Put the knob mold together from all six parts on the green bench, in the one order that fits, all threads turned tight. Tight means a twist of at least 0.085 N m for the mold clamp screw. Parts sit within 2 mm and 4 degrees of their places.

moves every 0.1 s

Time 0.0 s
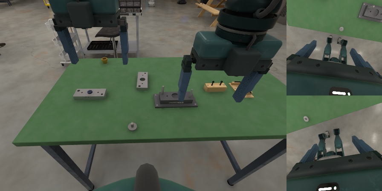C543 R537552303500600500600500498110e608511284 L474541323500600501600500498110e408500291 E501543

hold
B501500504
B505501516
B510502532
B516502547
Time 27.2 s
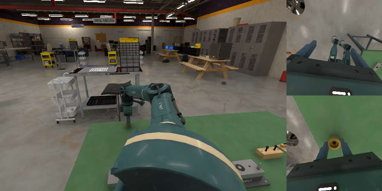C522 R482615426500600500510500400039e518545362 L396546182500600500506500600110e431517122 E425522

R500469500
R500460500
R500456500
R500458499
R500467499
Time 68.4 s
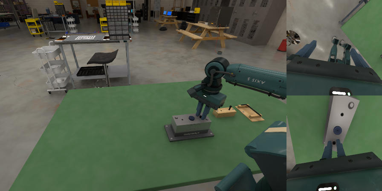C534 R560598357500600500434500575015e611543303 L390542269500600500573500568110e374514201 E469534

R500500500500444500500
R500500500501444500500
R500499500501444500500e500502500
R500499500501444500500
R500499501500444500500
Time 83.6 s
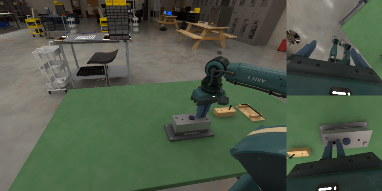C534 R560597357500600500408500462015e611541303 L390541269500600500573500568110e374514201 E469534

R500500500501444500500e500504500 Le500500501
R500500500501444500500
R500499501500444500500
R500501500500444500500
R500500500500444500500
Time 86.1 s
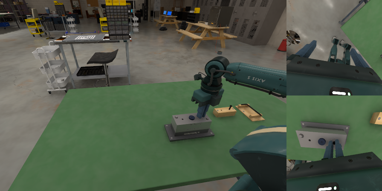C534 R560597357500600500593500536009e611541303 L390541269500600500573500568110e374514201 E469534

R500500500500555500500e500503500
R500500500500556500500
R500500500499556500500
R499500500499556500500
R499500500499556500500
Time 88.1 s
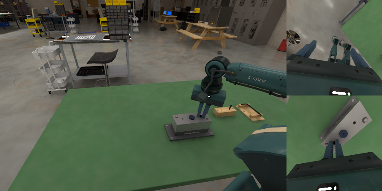C534 R563594354500600500416500554009e614538300 L393538267500600500574500568110e376511200 E469534

R500500501499556500500
R500500501499556500500
R500500501499557500500
R500500501499556499500
R500500501499556499500
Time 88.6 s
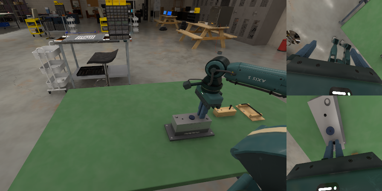C534 R563594354500600500502500600009e614538300 L393538267500600500574500568110e376511200 E469534

R500500500500548500500
R500500500500527500500
R500500500500508500500
R500500500500501500500
hold
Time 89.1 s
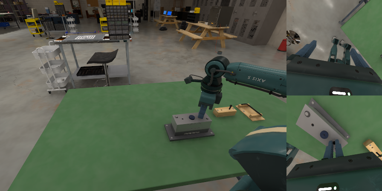C534 R563594354500600500545500589009e614538300 L393538267500600500574500568110e376511200 E469534

R500500500500500500510
R500500500500500500506
hold
hold
R500500500500492500500
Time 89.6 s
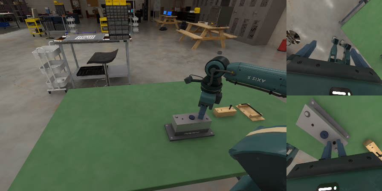C534 R563594354500600500544500590019e614538300 L393538267500600500574500568110e376511200 E469534

R500500500500472500500
R500500500500455500500
R500500500501448500500
R500500500501447500500
R500500500501447500500
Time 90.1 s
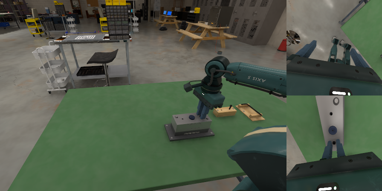C534 R563594354500600500473500596015e614538300 L393538267500600500574500568110e376511200 E469534

R500500500500447500500
R500500500500447500500
R500500500501447500500
R500500500501447500500
R501500500501446500500
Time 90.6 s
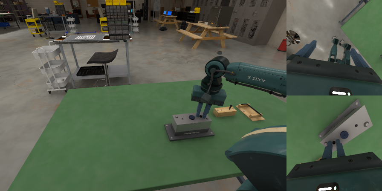C534 R563594354500600500403500523015e614537300 L393538267500600500574500568110e376511200 E469534

R500500500500446500500
R500500500500447500500
R500500500500447500500
R500500500501447500500
R500500500501447500500
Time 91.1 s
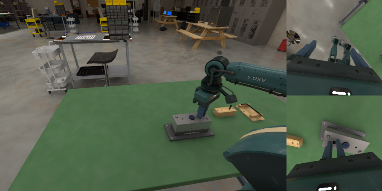C534 R563594354500600500420500440015e614537300 L393538267500600500574500568110e376511200 E469534

R500500500500447500500
R500500500500447500500
R500500500500447501500e500502501
R500500500500447501500
R500500500501447500500
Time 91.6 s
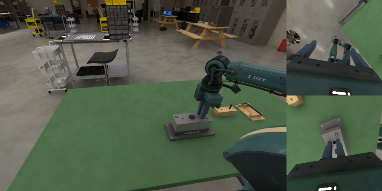C534 R563593354500600500513500401015e614537300 L393537267500600500574500568110e376511200 E469534

R500500500501447500500
R500500500501447500500
R500500500500447500500
R500500500500447500500
R500500500500447500500
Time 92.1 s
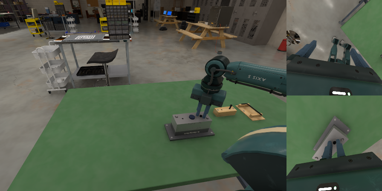C534 R563593354500600500589500455015e614537300 L393537267500600500574500568110e376511200 E469534

R500500500501455500500
R500500500501475500500
R500500500500492500500
hold
R500500500500500500485
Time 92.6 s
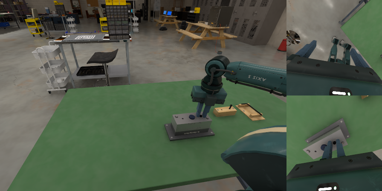C534 R563593354500600500599500486015e614537300 L393537267500600500574500568110e376511200 E469534

hold
hold
hold
R499500500500509500500
R500500500499530500500
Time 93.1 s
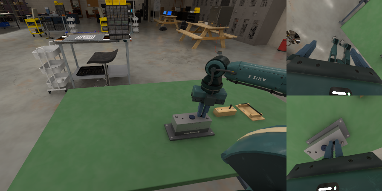C534 R563593354500600500598500481008e614537300 L393537267500600500574500568110e376511200 E469534

R499500500499547500500
R499501500500554500500
R499501500500555500500e500503499 Le499500500
R499500500500556501500
R499500500499557501500
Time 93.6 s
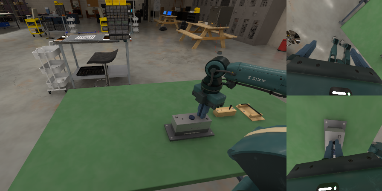C534 R563594354500600500533500406008e614538300 L393538267500600500574500568110e376511200 E469534

R499500500499557500500
R499500500500556500500
R499501501500556500500
R499501501500555500500
R499500501500555500500
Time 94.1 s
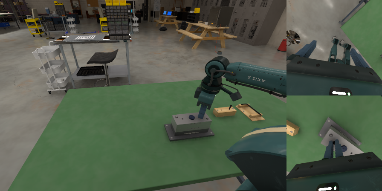C534 R563594354500600500437500422008e614537300 L393538267500600500574500568110e376511200 E469534

R499500501500556500500
R499500501500557500500
R499500501500553500500
R499500501500545501500
R499500501500539501500
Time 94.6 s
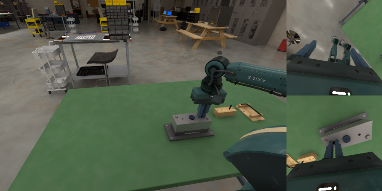C534 R563594354500600500400500504008e614537300 L393538267500600500574500568110e376511200 E469534

R500500501500536500500
R500500501500536500500
R500500501500536500500
R500500501500536500500
R500500501500536500500
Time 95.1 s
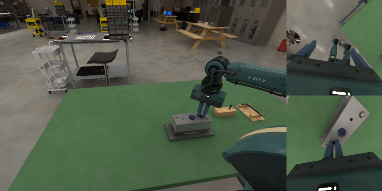C534 R563594354500600500423500563008e614537300 L393538267500600500574500568110e376511200 E469534

R500500501500532500500e500503501
R500500500500487500500
hold
hold
hold
hold
